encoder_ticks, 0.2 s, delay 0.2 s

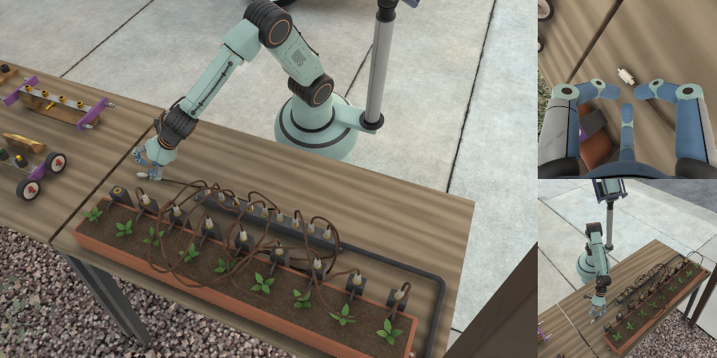R joints 26 15 102 -39 35 -102, 456 -339 901, 16 -55 -82, -24 78 -57, 22, tips 0 -19 132, 16 9 133, -17 9 133. Torso joints 123. Base. Camera 1096 414 1908, -57 -30 -77, -43 90 -3
2343,2218,3208,1608,2441,885,22,0,-19,132,16,9,133,-17,9,133,123,0,0,2048

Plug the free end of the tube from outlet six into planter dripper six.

2354,2278,3177,1582,2431,934,22,0,-18,133,17,9,133,-17,10,133,123,0,0,2048
